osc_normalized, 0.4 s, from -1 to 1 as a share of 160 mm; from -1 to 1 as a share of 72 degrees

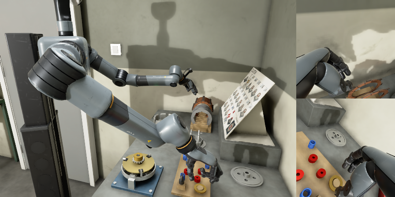R 493 -464 67, 0 0 -100, 96 -27 0, 47, tips 17 15 124, 26 79 125, 6 79 125, -13 40 66. L 791 200 167, 49 -28 -82, -51 -86 -1, 12, tips 16 -33 123, 25 -61 124, 6 -61 125, -13 -40 67. Base. Camera 194 -963 524, 22 93 -30, 97 -23 -1

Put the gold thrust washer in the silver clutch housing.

[-0.017, 0.003, -0.097, 0.000, 0.000, 0.000, 0.02, 0.000, 0.000, 0.000, 0.000, 0.000, 0.000, 0.000, 0.000, 0.000, 0.000, 0.000, 0.000, 0.000, 0.000, 0.000, 0.000, 0.000, 0.000, 0.75, 0.000, 0.000, 0.000, 0.000, 0.000, 0.000, 0.000, 0.000, 0.000, 0.000, 0.000, 0.000, 0.000, 0.000, 0.000]
